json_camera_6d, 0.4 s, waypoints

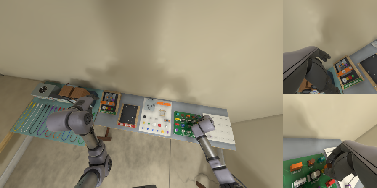R 505 228 810, 1 43 90, 86 -46 22, 10, tips 14 34 124, 21 59 126, 5 58 125, -12 43 56, -28 39 51. L -290 81 578, -7 38 92, -5 92 -38, 96, tips 15 12 123, 26 -105 124, 5 -106 125, -16 -106 122, -40 -102 103. Base. Head -6 64. Camera 930, 0 -43 -90
{"right": {"position": [0.505, 0.228, 0.810], "rotation": [-0.507, -0.775, 0.376, 0.862, -0.459, 0.216], "gripper": 0.010, "thumb": [0.014, 0.034, 0.124], "index": [0.021, 0.059, 0.126], "middle": [0.005, 0.058, 0.125], "ring": [-0.012, 0.043, 0.056], "little": [-0.028, 0.039, 0.051]}, "left": {"position": [-0.290, 0.081, 0.578], "rotation": [0.996, 0.077, 0.043, -0.054, 0.922, -0.383], "gripper": 0.096, "thumb": [0.015, 0.012, 0.123], "index": [0.026, -0.105, 0.124], "middle": [0.005, -0.106, 0.125], "ring": [-0.016, -0.106, 0.122], "little": [-0.040, -0.102, 0.103]}, "base": [0.000, 0.000, 0.000], "head": [-0.099, 1.122]}

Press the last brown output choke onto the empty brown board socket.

{"right": {"position": [0.430, 0.190, 0.834], "rotation": [-0.508, -0.775, 0.376, 0.861, -0.459, 0.218], "gripper": 0.000, "thumb": [0.016, 0.048, 0.119], "index": [0.020, 0.050, 0.123], "middle": [0.005, 0.053, 0.123], "ring": [-0.012, 0.043, 0.056], "little": [-0.027, 0.039, 0.052]}, "left": {"position": [-0.290, 0.081, 0.578], "rotation": [0.996, 0.077, 0.042, -0.055, 0.922, -0.383], "gripper": 0.096, "thumb": [0.015, 0.012, 0.123], "index": [0.026, -0.105, 0.124], "middle": [0.005, -0.106, 0.125], "ring": [-0.016, -0.106, 0.122], "little": [-0.040, -0.102, 0.103]}, "base": [0.000, 0.000, 0.000], "head": [-0.099, 1.122]}
